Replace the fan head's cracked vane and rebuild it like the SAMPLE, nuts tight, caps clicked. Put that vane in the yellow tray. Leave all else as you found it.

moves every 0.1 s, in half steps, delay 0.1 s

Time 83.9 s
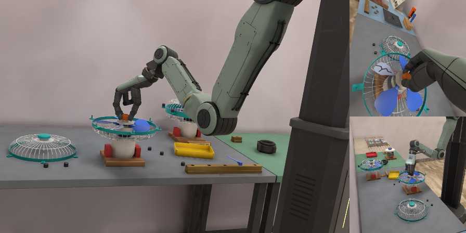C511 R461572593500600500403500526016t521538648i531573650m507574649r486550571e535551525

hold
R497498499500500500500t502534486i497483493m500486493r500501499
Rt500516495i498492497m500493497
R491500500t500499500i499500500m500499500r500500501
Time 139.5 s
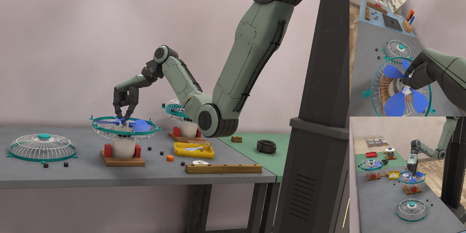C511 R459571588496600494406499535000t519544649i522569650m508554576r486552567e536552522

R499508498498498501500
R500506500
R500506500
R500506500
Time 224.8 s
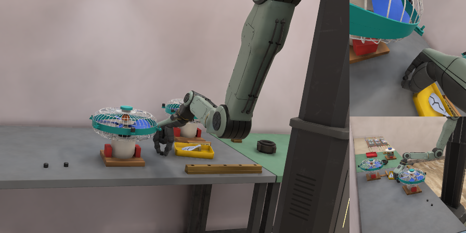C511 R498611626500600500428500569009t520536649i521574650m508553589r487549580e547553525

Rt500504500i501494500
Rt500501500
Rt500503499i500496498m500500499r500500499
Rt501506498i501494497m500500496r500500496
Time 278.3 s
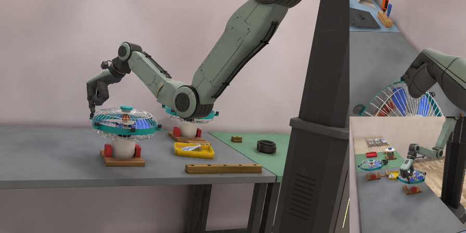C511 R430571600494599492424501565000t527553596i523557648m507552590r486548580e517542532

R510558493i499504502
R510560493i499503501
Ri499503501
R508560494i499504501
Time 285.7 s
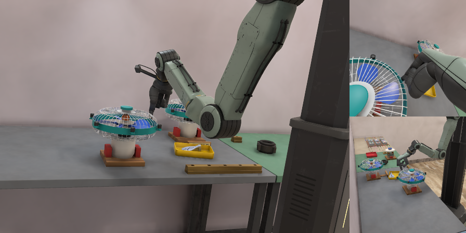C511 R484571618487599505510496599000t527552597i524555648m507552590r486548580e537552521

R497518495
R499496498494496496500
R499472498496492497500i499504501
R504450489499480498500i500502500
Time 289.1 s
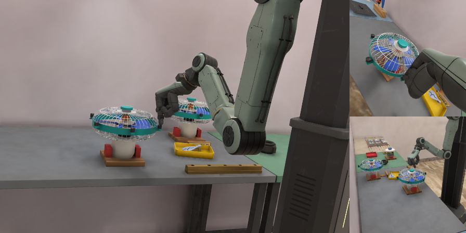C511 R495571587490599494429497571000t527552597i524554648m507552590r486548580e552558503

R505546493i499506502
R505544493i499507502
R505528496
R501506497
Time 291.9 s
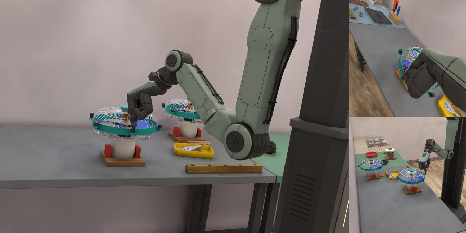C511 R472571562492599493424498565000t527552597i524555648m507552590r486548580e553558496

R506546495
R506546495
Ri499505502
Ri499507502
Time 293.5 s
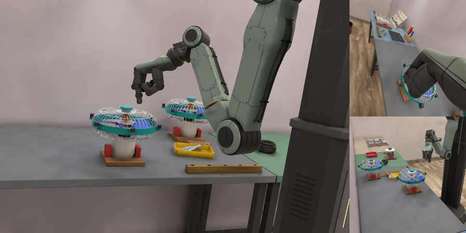C511 R476547554485599494407487534000t527553596i523558649m507552590r486548580e549558503

R514456473501478506500
R509476482502486504500
R504496489499492503500
R502502495498496501500
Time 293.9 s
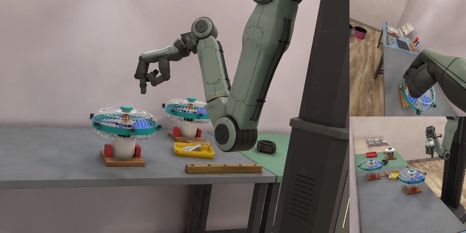C511 R479539548481598494404483521000t527553596i523558649m507552590r486548580e547557507

R501502497
hold
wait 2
Rt500501509i499509502m500500504r500500501
Rt498491534i499532505m499503524r500499516
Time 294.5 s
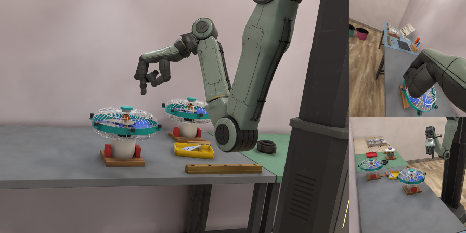C511 R479540548481598493404483520000t527553596i523558649m507552590r486548580e548557506

Rt494462551i500547504m498527549r499510544
Rt493440541i503554498m498564553r497553563
Rt495446519i503538495m499562535r498574549
Rt498466501i504521496m499547511r499566521
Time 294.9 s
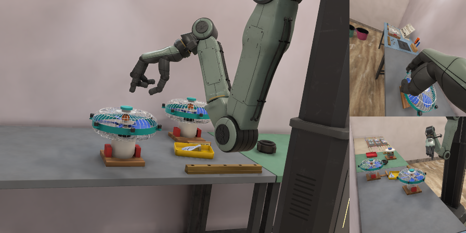C511 R479540548481598493404483520027t523534640i522596654m506564628r486550611e548557506

Rm500521500
Ri502503499r500512498
hold
Rt500499500r500502499
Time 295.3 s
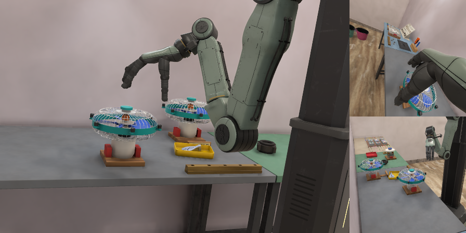C511 R479540548481598493404483520115t520488648i527623650m505625650r484624646e548557506

hold
hold
hold
hold
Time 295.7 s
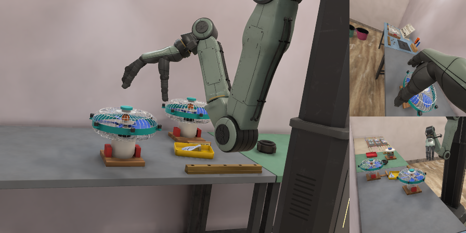C511 R479540548481598493404483520115t520487647i527622650m505626650r484626645e548557506

hold
hold
hold
hold
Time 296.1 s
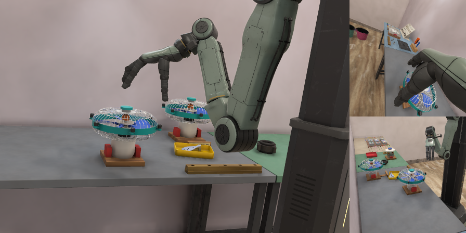C511 R479540548481598493404483520115t520487648i527622650m505626650r484626645e548557506

hold
hold
hold
hold
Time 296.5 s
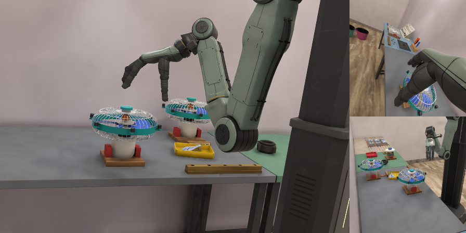C511 R479540548481598493404483520115t520487648i527622650m505626650r484626645e548557506

done
